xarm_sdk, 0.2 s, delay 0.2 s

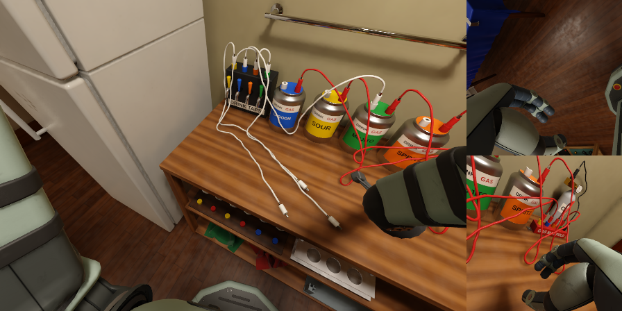R 428 -300 132, 35 -3 -94, 44 -87 19, 26, tips 12 20 104, 20 59 105, 5 58 105, -8 34 55. L 117 442 251, -32 -71 -63, 40 -70 59, 26, tips 13 -20 104, 20 -59 105, 5 -59 105, -8 -34 56. Base. Head 13 50. Camera 123 25 584, 63 14 -77, 23 -97 1
right.set_servo_cartesian([428.2, -299.6, 131.6, 168.3, -17.1, 30.4])
right.set_gripper_position(273)
right.move_thumb(12.4, 20.1, 104.4)
right.move_index(19.8, 58.9, 104.9)
right.move_middle(5.3, 58.3, 104.7)
right.move_ring(-8.2, 33.8, 55.4)
left.set_servo_cartesian([116.7, 442.0, 250.6, 137.1, 30.5, 4.4])
left.set_gripper_position(278)
left.move_thumb(13.0, -19.8, 104.4)
left.move_index(20.2, -58.7, 105.1)
left.move_middle(5.4, -58.9, 104.7)
left.move_ring(-8.3, -34.1, 55.8)
base.move(0.0, 0.0, 0.0)
head.move(13.2, 50.0)

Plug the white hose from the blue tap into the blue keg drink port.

right.set_servo_cartesian([431.8, -303.6, 128.2, 168.7, -17.1, 30.3])
right.set_gripper_position(271)
right.move_thumb(12.3, 20.2, 104.4)
right.move_index(19.7, 58.7, 104.9)
right.move_ring(-8.2, 33.8, 55.5)
left.set_servo_cartesian([120.9, 437.5, 252.1, 137.5, 30.7, 4.6])
left.move_thumb(12.7, -19.4, 104.4)
left.move_index(20.2, -59.3, 105.1)
left.move_ring(-8.3, -34.1, 55.9)
base.move(-0.5, -0.7, 0.2)
head.move(13.0, 50.0)
